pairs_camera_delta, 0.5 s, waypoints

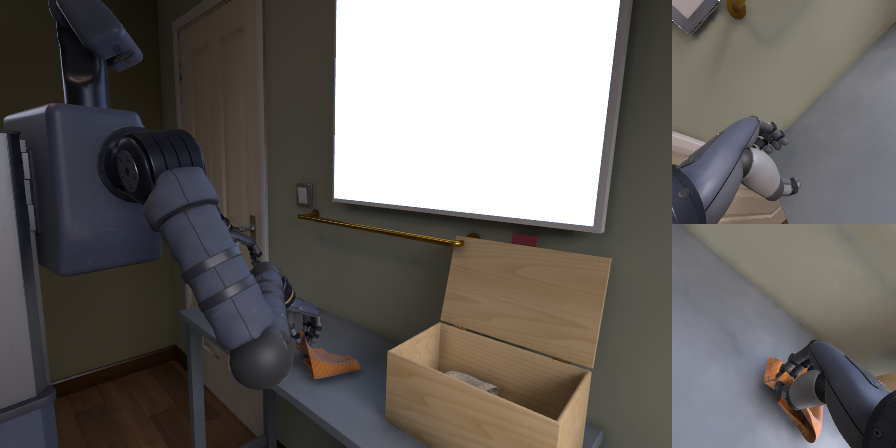R -92 298 994, 1 98 18, 74 -13 67, 0, tips 16 43 123, 21 57 125, 4 57 125, -13 52 122, -28 54 110. L -311 145 1329, 4 98 19, -86 13 -49, 51, tips 15 -14 124, 21 -80 126, 4 -80 126, -13 -80 121, -28 -82 109. Camera 506, 1 -99 -15

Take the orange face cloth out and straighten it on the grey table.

R: position x=-104 y=-78 z=+149 rotation rx=-0.3 ry=-6.8 rz=-0.8 thumb thumb_x=+1 thumb_y=+8 thumb_z=-3 index index_x=+0 index_y=-7 index_z=-2 middle middle_x=+0 middle_y=-3 middle_z=-1 ring ring_x=+0 ring_y=+0 ring_z=+0 little little_x=+0 little_y=+1 little_z=+0 | L: position x=+0 y=+0 z=+0 grip=-1 thumb thumb_x=+0 thumb_y=+0 thumb_z=+0 index index_x=+0 index_y=+1 index_z=+0 middle middle_x=+0 middle_y=+0 middle_z=+0 ring ring_x=+0 ring_y=+1 ring_z=+0 little little_x=+0 little_y=+0 little_z=+0
